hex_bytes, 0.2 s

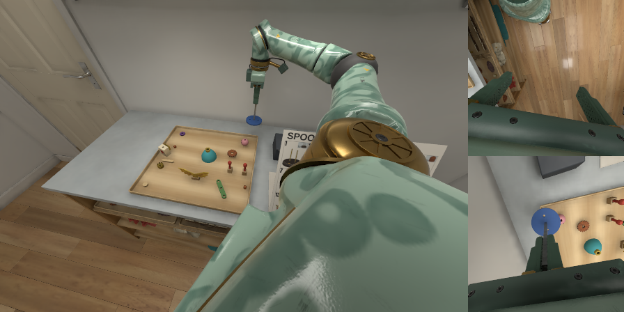R 92 327 608, 0 100 1, -18 1 -98, 6. L -383 225 -133, 0 100 0, -57 0 -82, 110. Base. Head -55 48. Camera 551, 0 74 67, 100 0 0

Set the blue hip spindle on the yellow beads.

A7D79B7397E87EB854FF2800800800800800800000800800800800800
